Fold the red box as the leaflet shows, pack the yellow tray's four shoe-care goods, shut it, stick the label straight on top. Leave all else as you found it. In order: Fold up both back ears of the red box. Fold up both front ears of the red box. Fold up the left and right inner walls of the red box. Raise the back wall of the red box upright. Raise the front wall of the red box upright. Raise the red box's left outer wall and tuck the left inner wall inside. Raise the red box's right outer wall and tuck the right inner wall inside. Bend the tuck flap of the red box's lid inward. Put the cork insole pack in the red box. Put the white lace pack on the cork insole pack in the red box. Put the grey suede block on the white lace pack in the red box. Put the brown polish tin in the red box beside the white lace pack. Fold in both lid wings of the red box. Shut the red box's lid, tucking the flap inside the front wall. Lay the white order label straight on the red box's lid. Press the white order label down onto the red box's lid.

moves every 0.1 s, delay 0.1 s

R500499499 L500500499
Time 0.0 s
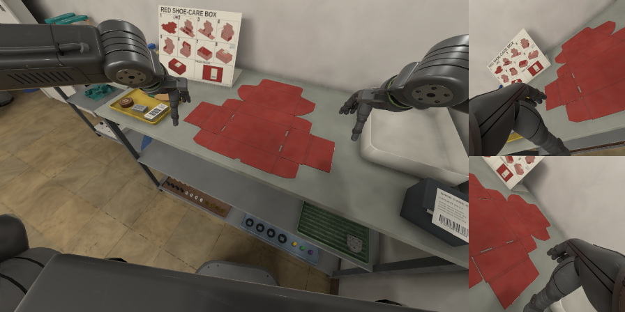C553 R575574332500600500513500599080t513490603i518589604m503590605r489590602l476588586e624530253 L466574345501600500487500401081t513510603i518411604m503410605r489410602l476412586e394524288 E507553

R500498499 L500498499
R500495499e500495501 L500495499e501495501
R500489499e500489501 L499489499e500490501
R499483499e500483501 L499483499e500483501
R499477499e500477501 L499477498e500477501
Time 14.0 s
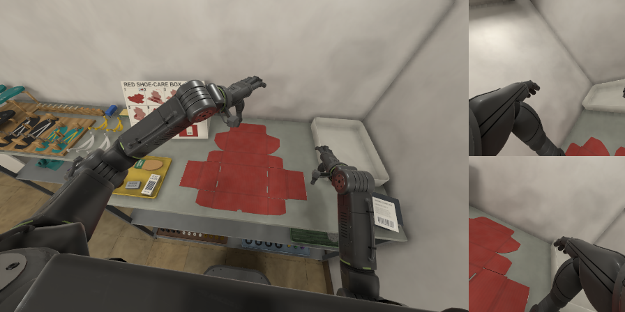C553 R577635340483594531532475592080t512469589i518610590m503610591r489611588l475604572e571626235 L514582359543584534449554433081t513532589i518390590m503389591r489389588l474395570e420588303 E507553

L459546513493477491500e537572441
L448558509489474494500e535562435
L439567503486473497500e533552432
L435573495485473499500e530542433
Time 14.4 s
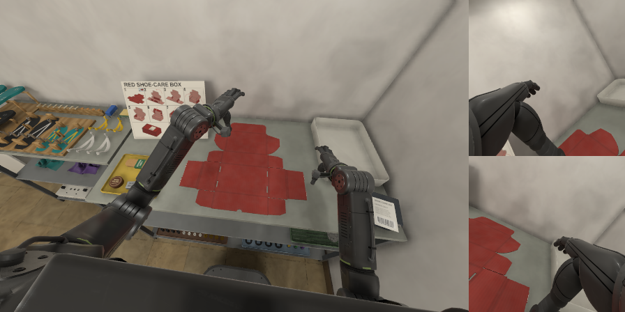C553 R577635340483594531532475592080t512469589i518610590m503610591r489611588l475604572e571626235 L501596364543582538473552419081t513532589i518390590m503389591r489389588l474395570e431612286 E507553

L434575487484475502500e526533436
L438572481484477504500e523524442
L444565477484480505500e520517450
L453555476486484505500e516511459
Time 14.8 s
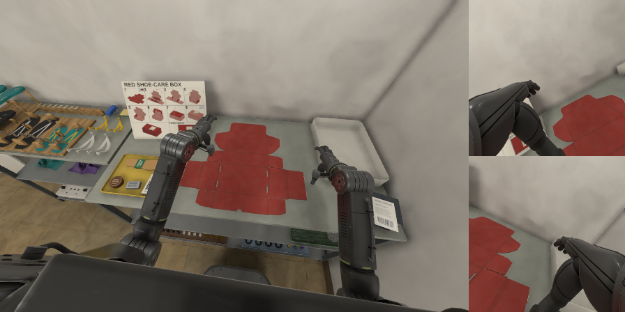C553 R577635340483594531532475592080t512469589i518610590m503610591r489611588l475604572e571626235 L480620360532589533496536407081t513532589i518390590m503389591r489389588l474395570e440625265 E507553

L464542479489488504500e512507469
L476528484493492503500e508504480
L487514491496495502500e505502490
L495505495498498501500e503501496
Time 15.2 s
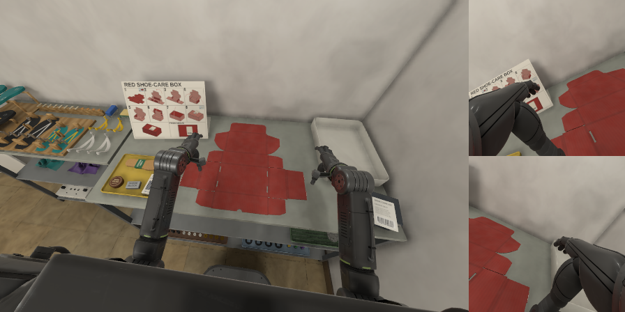C553 R577635340483594531532475592080t512469589i518610590m503610591r489611588l475604572e571626235 L468634354525593526508525404081t513532589i518390590m503389591r489389588l474395570e444628253 E507553

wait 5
L499499499
hold
hold
hold
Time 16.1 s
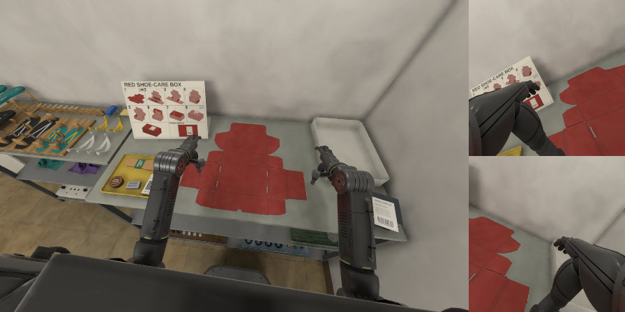C553 R577635340483594531532475592080t512469589i518610590m503610591r489611588l475604572e571626235 L467635353524594525508524403081t513532589i518390590m503389591r489389588l474395570e444628252 E507553

E496502
L500499499 E483508
E470514
E468515
hold
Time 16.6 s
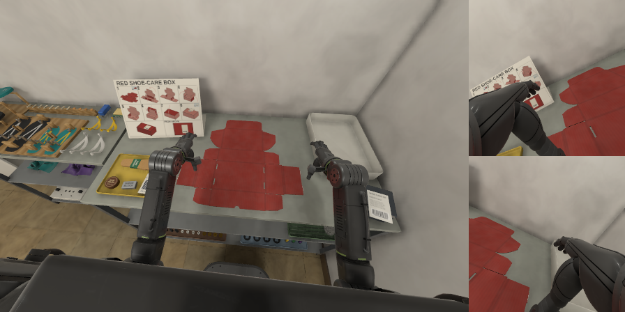C554 R571634344482594530527475593080t512469589i518610590m503610591r489611588l475604572e571626239 L461634352523594527513524404081t513532589i518390590m503389591r489389588l474395570e443627249 E504554

hold
hold
hold
hold
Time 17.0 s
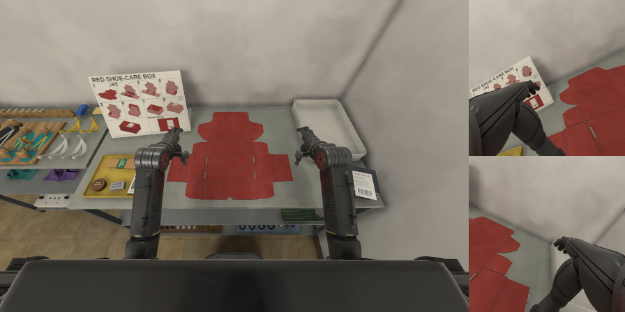C556 R562634349480594529520475595080t512469589i518610590m503610591r489611588l475604572e570625245 L452634349520594528521524405081t513532589i518390590m503389591r489389588l474395570e442627245 E500556

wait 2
R495510511499500500500t500505505i500495505m500495505r500494505l502494506e507497510 L496510511t500495505i500505505m500507505r500506505l502505506e487497509
R491522524t500510509i500489509m500489509r500488509l502489510e506495519 L493522524499500500500t500490508i500511509m500512509r500511509l502509510e474494518
R488531535t500511509i500488509m500488509r500487509l501488510 L490531535t500489508i500512509m500513509r500512509l502510510e469491527
R487535539499500500500t500508506i500486509m500487508r500487508l500490508 L488535539t500491506i500514509m500513508r500513508l501511509e477490530
R486535539499500501500t500505503i500486508m500488507r500488507l500491506e496493533 L487535540499500500500i500513507m500513506r500513507l500511508
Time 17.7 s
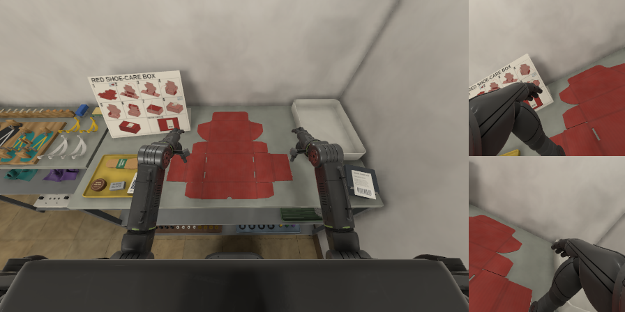C556 R560639356480594528520476595080t512477597i518601597m503602598r489601595l477592583e571624250 L451639355520594527520523405081t513524596i518399597m503399599r489398595l476402578e436625250 E500556

R486535538t500504502i500487506m500488505r500489505l500490505e497491535 L488535539t500496502i500512506m500512504r500512505l500510507
R487534537499500500500t500505502i500487503m500489503r500489502e498489537 L489534538499500500500t500496502i500512503m500511502r500511503l500509506
R488534538t500507503i500490501m500489501r500489501l500492503e497486539 L489534538t500494503i500510502m500510501r500510501l501507504
R488535537499500500500t500508504i500489500m500488500r500488500l500492502e495484541 L489535538t500492504i500510501m500512501r500512500l501507503
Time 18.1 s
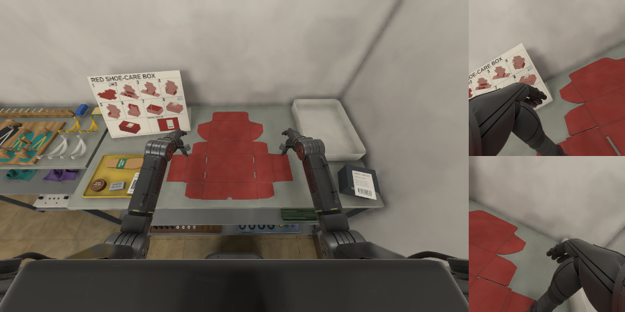C556 R556651368479594526520478596080t512484600i518585605m503587605r489587602l477580589e570622260 L447651368520594526520522405081t513517600i518414605m503414605r490413602l476414587e434622260 E500556

R488537536t500511503i500489500m500488500r500488500l500488502e494481543 L490538536500500500500t500491503i500511500m500513500r500511500l501509503e499481541
R490541528t500511502i500488500m500488500r500489500l500487501e490482538 L492542529t500488502i500511500m500512500r500511500l500510502e498479539
R493543520500501500500t500509501i500488500m500488500r500488500l500494500e486483534 L493543520500500500500t500490502i500510500m500512500r500512500l500510501
R497536510t500509500i500490500m500488500r500488500l500496500 L495535510t500489500i500511500m500511500r500512500l500512501
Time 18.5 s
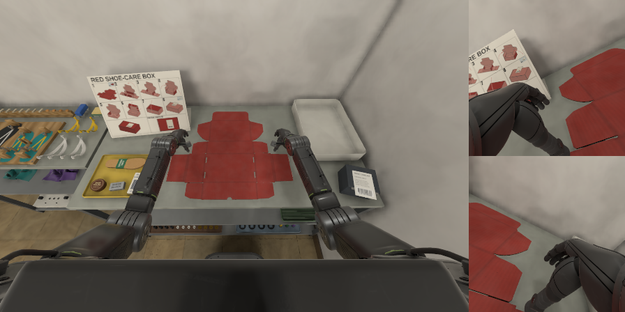C556 R552663380479595525520479596064t512495604i518571605m503573605r489573602l477568592e568616273 L444663380521594525520521404066t513506604i518428605m503429605r490427602l477425591e433617272 E500556

R499525503t500512500i500495500m500495500r500495500l500498500 L497524503t500488500i500505500m500505500r500505500l500506500
R500515499t500511500i500497500m500495500r500496500 L499514500t500489500i500505500m500504500r500505500l500505500
R500510498t500511500 L500510499t500489500i500503500
R500506499t500503500m500499500 L501506499t500497500i500502500m500501500
